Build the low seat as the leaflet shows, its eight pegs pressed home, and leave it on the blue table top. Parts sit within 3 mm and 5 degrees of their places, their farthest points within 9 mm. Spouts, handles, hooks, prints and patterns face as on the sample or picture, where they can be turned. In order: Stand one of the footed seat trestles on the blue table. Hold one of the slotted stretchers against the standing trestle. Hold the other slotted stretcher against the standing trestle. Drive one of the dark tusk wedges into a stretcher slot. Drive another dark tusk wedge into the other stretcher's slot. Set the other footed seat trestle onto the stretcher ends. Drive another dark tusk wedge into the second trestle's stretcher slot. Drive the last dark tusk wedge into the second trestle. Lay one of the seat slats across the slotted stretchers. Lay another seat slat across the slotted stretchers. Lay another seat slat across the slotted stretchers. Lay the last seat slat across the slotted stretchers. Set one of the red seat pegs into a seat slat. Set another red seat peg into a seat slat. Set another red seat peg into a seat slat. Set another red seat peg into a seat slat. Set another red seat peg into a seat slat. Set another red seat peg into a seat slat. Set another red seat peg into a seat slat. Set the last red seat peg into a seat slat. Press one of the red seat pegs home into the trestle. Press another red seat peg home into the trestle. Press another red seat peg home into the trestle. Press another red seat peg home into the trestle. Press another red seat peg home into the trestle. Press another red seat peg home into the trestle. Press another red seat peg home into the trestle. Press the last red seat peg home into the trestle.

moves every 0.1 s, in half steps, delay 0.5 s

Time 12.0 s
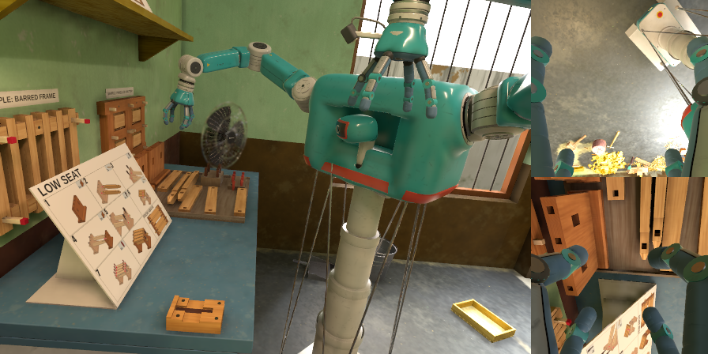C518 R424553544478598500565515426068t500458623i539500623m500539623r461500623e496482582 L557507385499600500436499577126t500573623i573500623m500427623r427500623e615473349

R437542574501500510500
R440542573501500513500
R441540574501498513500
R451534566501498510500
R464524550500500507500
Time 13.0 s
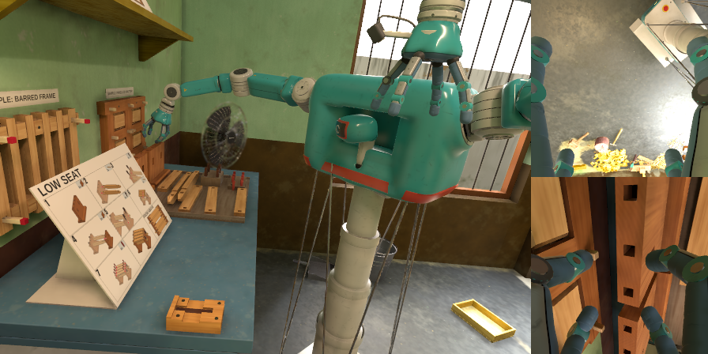C518 R390577581461592500564528428060t500463623i536500623m500537623r463500623e482507576 L563507377500600500436500577126t500573623i573500623m500427623r427500623e626476346

hold
hold
R503496502 L503496502
R503494502
hold
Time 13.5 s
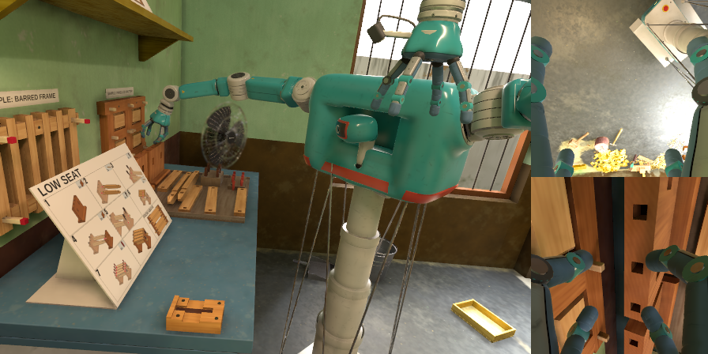C518 R389577584460592501564528428060t500463623i536500623m500537623r463500623e480512573 L563507377500600500436500577126t500573623i573500623m500427623r427500623e626476346

hold
hold
R498528499
R497554498501498498500
R498560499
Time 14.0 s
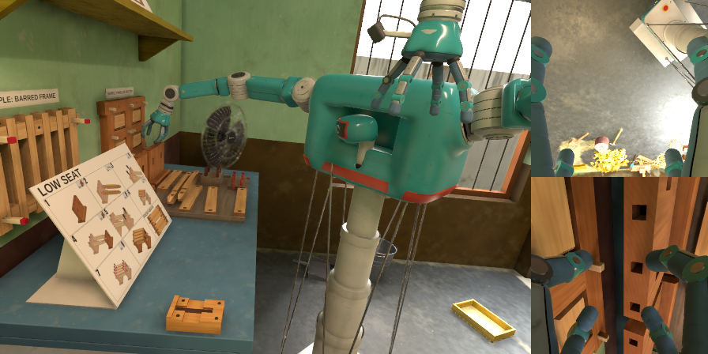C518 R389577584460592501564529428060t500463623i536500623m500537623r463500623e480511574 L564507377500600500436500577126t500573623i573500623m500427623r427500623e626476346

R498548499t500504500i497500500m500497500r504500500
R502542501t500511500i489500500m500489500r512500500
R502534501t500511500i501500500r512500500
R499520502t500511500m500502500r511500500
R500508500t500505498i490500498m500491498r508500497
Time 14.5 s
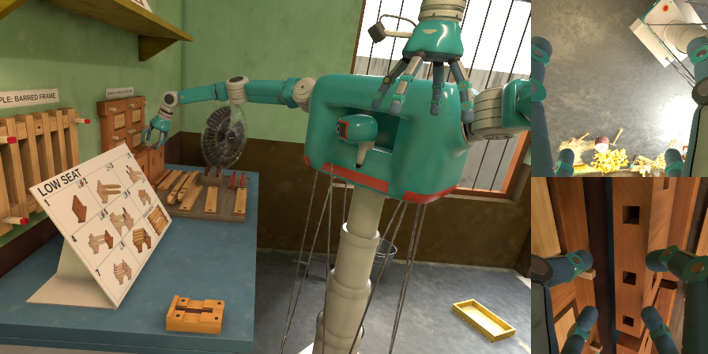C518 R388585583461592501565528429060t500463623i536500623m500537623r463500623e479516572 L564507377500600500436500577126t500573623i573500623m500427623r427500623e626476346

Rt500515493i474500491m500475490r522500489
Rt500522488i461500481m500462480r532500480
Rt500523488i461500480m500462479r533500480
Rt500521489
R499502502t500520490i461501480m500462479r531501482
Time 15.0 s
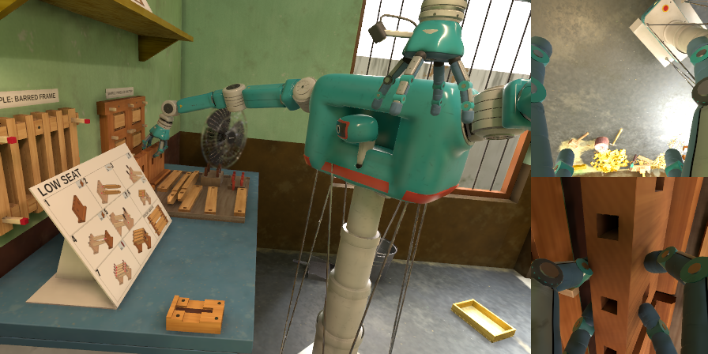C518 R388593583461592501565529429048t500472624i535500623m500533623r472500624e477523568 L564507377500600500436500577126t500573623i573500623m500427623r427500623e626476346

R511496502i461501480r531501482
R523488501 L499496502
R529472499i462501480m501463479r531501482
R528456501i464501481r531501482
R535438501501500506500i467502482m501467481r531502482
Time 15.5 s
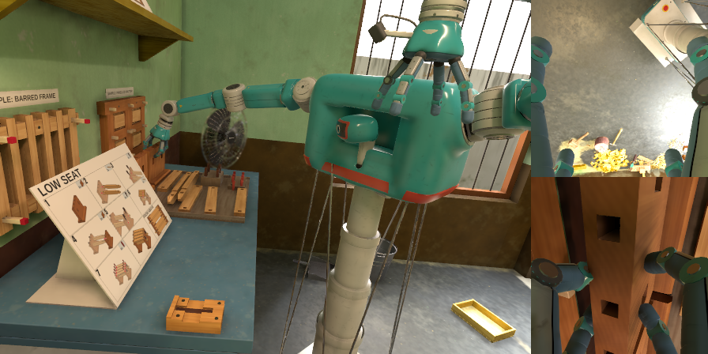C518 R389593583462593501565527429044t500474621i534500623m500532623r474500622e477523567 L564507377500600500436500577126t500573623i573500623m500427623r427500623e626476346

R552430500i469502482r530502483
R575428498i469502482r530502483
R589438494502498501500i469502482r530502483
R591452479504490498500i469502482r530502483
R586464462508480495500i469502482r530502483
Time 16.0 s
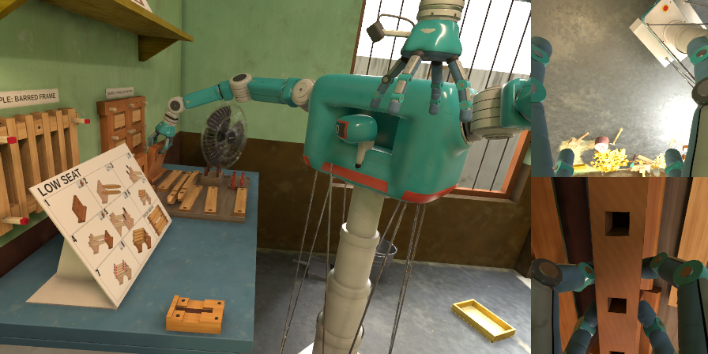C518 R396588583461592501565528429039t500475621i528500622m500527622r475500621e483513577 L563507377500600500436500577126t500573623i573500623m500427623r427500623e626476346

R578478440511466493500i469502482r530502483
R572488427514454490500i469502482r530502483
R568496418515448488500t500519491i469502482r530502484e514472492
R566498414514448490500i469502482r530502484
R567498412513448491500i469502482r530502484
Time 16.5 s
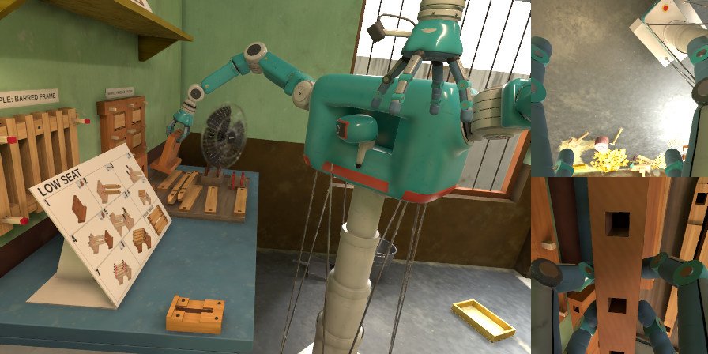C518 R417573580462592501568529432039t500475621i528500622m500527622r475500621e495483582 L564507377500600500436500577126t500573623i573500623m500427623r427500623e626476346

R569498413513448491500i469502482m499468481r530502484
R568498411510448492500i469502481m499468480r530502483
R564498413508450491500i469502481m499468480r530502483
R563500412507448493500i469502481m499468480r530502483
R561500411506448494500i469502481m499468480r530502484
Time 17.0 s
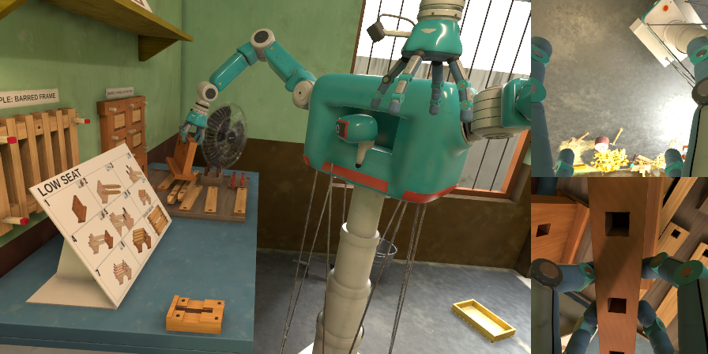C518 R435572559471596496592526471039t500475621i528500622m500527622r475500621e501471578 L563507377500600500436500577126t500573623i573500623m500427623r427500623e626475346

R560500405504448493500i469502481m498468480r530502484
R554502407503448492500i469502481m498468480r530502484
R549504403503448492500i469502481m498468480r530502484
R545504403500450496500i469502481m498468480r530502484e447648509 L502498501
R541504401499458497500i469502481m498468480r530502484e441648477
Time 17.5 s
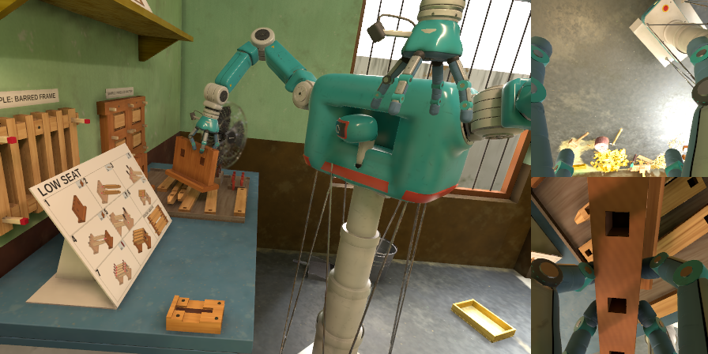C518 R453573534482598492596519521039t500475621i528500622m500527622r475500621e500470577 L563507377500600500436500577126t500573623i573500623m500427623r427500623e626476346

R539504401499470497500i469502481m498467480r530502484e441632451 Le503498499
R534504401498484499500i469502481m498467480r530502484e447614431
R531506402i469502481m497467480r529502484e450596414
R529506402i469502481m497467480r529502485e456578401
R526506403i469502481m497467480r529502485
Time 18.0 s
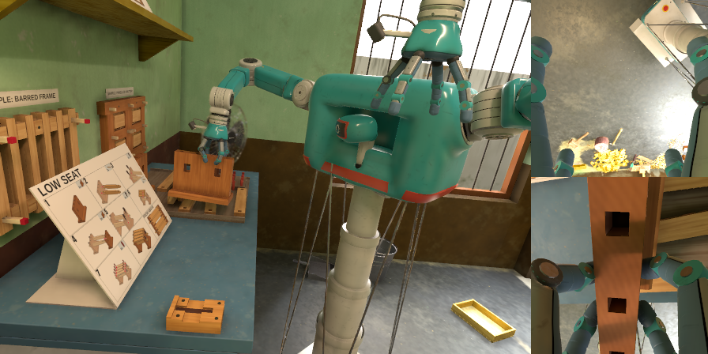C518 R466576507494599488576513564039t500475621i527500622m500527622r475500621e489497581 L563507377500600500436500577126t500573623i573500623m500427623r427500623e626476346

R522506401i469502481m497467479r530502484
R519506399i469502481m497467479r530502484
R517508395i469502481m497467479r530502484
R515508394t500518492i469502481m497467479r530502485
R512508394i469502481m497467479r530502485
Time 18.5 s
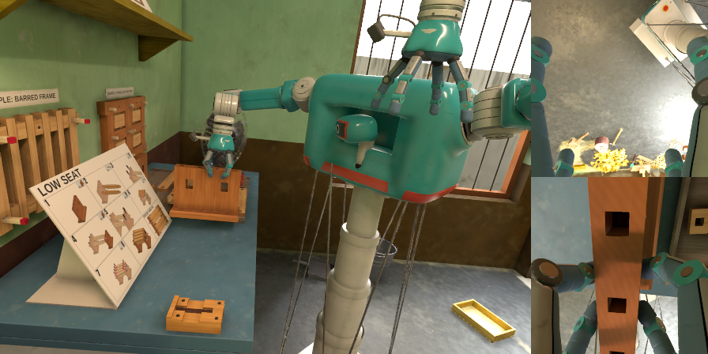C518 R475579479496599487569512571039t500475621i527500622m500527622r475500621e475526562 L563507377500600500436500577126t500573623i573500623m500427623r427500623e626475346

R511508393i469502481m497467479r530502485
R511508393i469502481m497467479r530502484
R511508393i469502481m497467479r530502484
R512508392i469502481m496467479r530502484
R510508398i469502481m496467478r530502484
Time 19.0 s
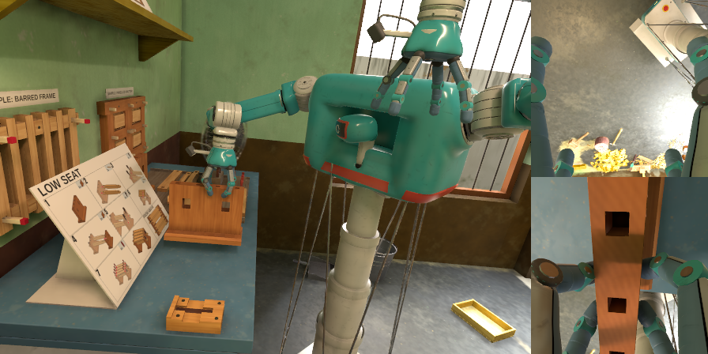C518 R479582450496599488569512571039t500475621i527500622m500527622r475500621e469539531 L563507377500600500436500577126t500573623i573500623m500427623r427500623e626475346

R509506411i469502481m496467478r530502484
R507502433i469502481m496467478r530502484
R504496467i469502481m496467478r530502484
R503494492i470502481m496467478r530502484
Ri470502481m496467478r530502484
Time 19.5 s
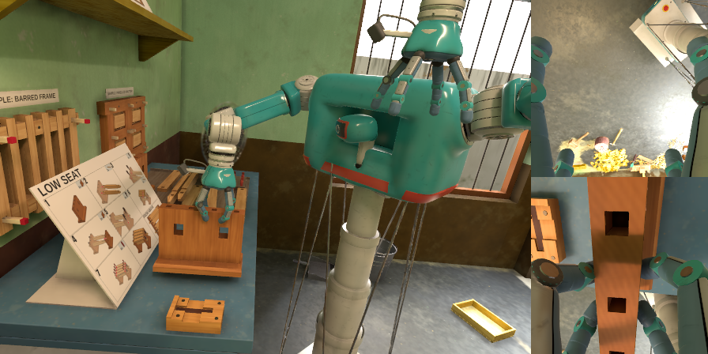C518 R481587421495599488569512572039t500474621i527500622m500527622r475500621e474540502 L563507377500600500436500577126t500573623i573500623m500427623r427500623e626475346

Ri470502481m496467478r530502484
R502496501500502500500i470502481m496467478r530502484
R501508503504504500500i470502482m496467478r530502484
R501522506506506502500i470502482m496467478r530502484
R501524506i470502482m495467478r530502484
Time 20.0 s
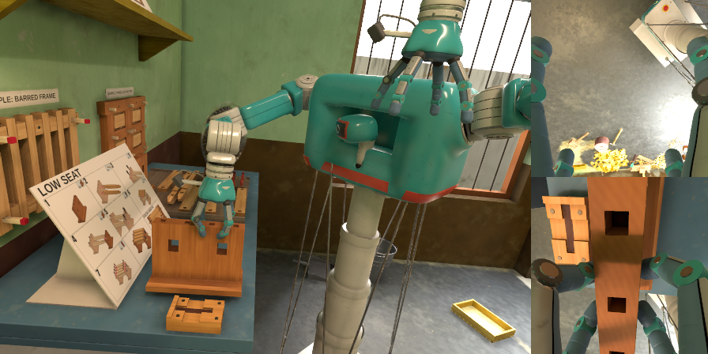C518 R482588408495599488569513572039t500474621i527500622m500527622r475500621e479539488 L563507377500600500436500577126t500573623i573500623m500427623r427500623e626475346

R501520503t500514494i476501487m498473485r524501489
R502508501500500500500t500505499i491501497m498490497r509501498
Rt500499500i501500500m500501500r499500500
Rt500498500i502500500m500502500r498500500
R502500501t500497500i503500500m500503500r497500500
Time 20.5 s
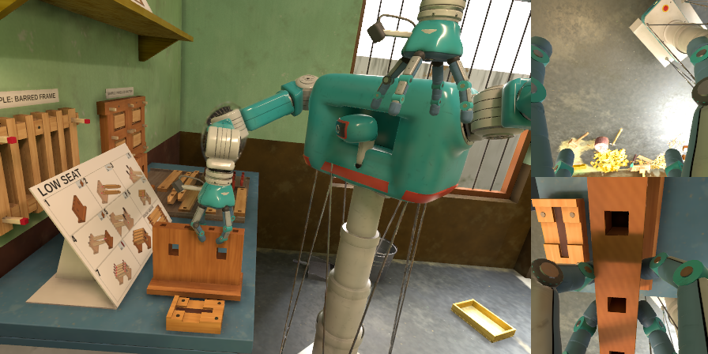C518 R482592409495599491571510570039t500474621i527500622m500527622r475500621e480540487 L563507377500600500436500577126t500573623i573500623m500427623r427500623e626475346

Rt500496500i504500500m500504500r496500500
Rt500491501i508500501m500508501r491500501
Rt500493501i508500501m500509501r491500501
Rt500495501m500506501r494500501
R502490501t500498501i502500500m500502500
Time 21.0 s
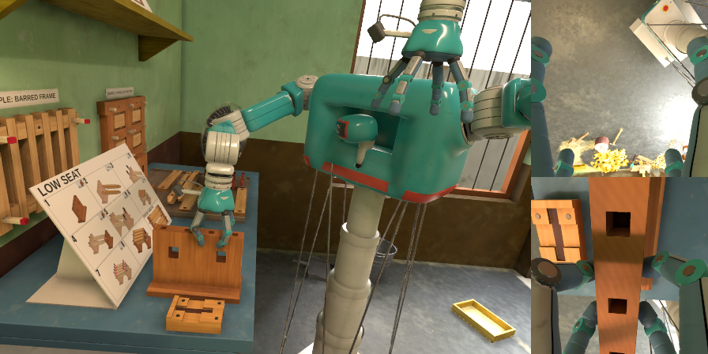C518 R482594409495599491571510570043t500472622i529500622m500529622r472500622e481541487 L563507377500600500436500577126t500573623i573500623m500427623r427500623e626475346

R504462500
R505436508500502500500t500504500i495500500m500495500r504500500
R502432534500510500500t500505500m500495500
R497444564500520500500t500505500i495500500m500495500r504500500
R495460591499528497500t500504500i495500500m500495500r504500500e469512575
